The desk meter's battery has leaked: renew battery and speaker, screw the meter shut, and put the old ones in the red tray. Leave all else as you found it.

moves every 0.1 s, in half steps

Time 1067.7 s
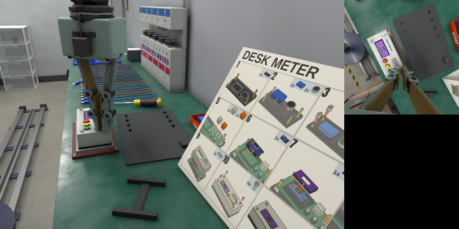C523 R459567393500600500595500469007e385392413

R500500500500578500500
R500500500500578500500
R500500500500580500500
R500500500500580500500
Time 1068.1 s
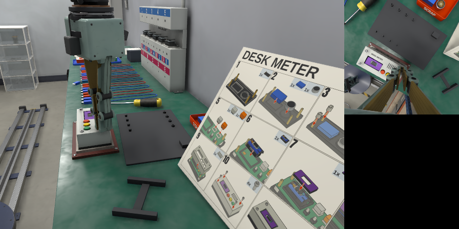C523 R459567393500600500560500420007e385392412

R500500500500578500500
R500500500500578500500
R500500500500580500500
R499500502500580500500
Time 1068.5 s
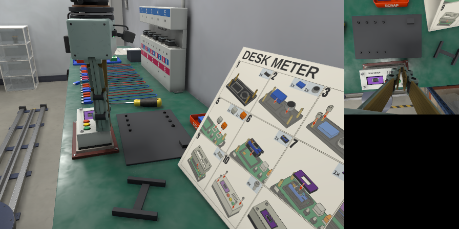C523 R459567393500600500503500400007e385392412

R499500502500580500500
R500500500500580500500
R500500500500580500500
R500500500500580500500
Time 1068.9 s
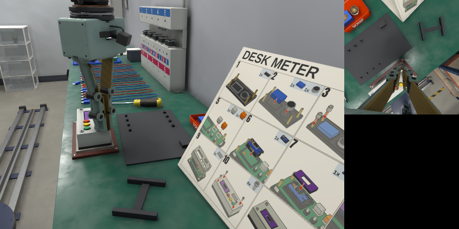C523 R459567393500600500445500416007e385392413

R500500500500580500500
R500500500500580500500
R500500500500580500500
R500502500500580500500
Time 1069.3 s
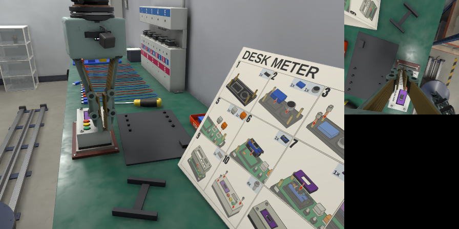C523 R459567393500600500407500463007e385392413

R500502500500580500500
R500502500501580498500
R500502500501580498500
R500502500500580500500
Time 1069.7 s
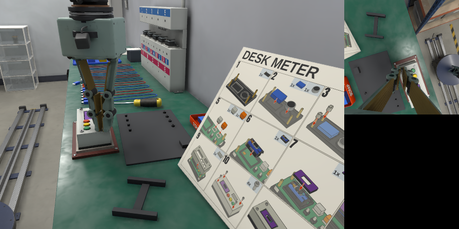C523 R459567393501600500403501523007e385392412

R500502500499580502500
R500502500500580500500
R500502500501580498500
R500502500500580500500
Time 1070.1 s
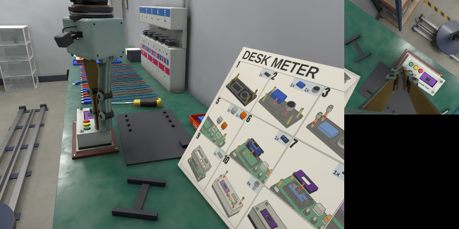C523 R459567393501600500433500575007e385392413

R500502500502580501500
R500502500500580500500
R500502500500580500500
R500502500500566500500
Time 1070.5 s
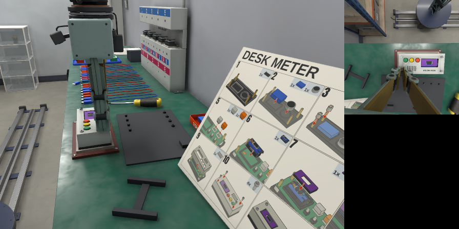C523 R459567393500600500489500599007e385392412

R500502500500536500500
hold
hold
R500502500500500500510
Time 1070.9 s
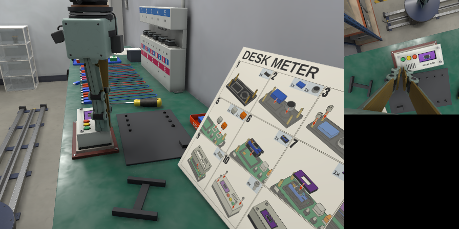C523 R459567393501600500505500600007e385392413

hold
hold
hold
R500502500
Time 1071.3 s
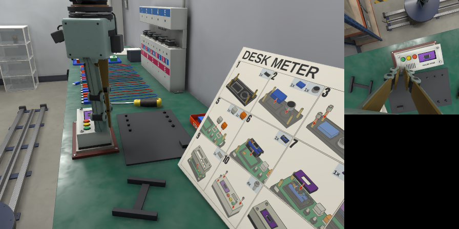C523 R459566393501600500505500600017e385392413

R500496500
R500488500500498500497
R501484503500480500500
R500486504500458500500
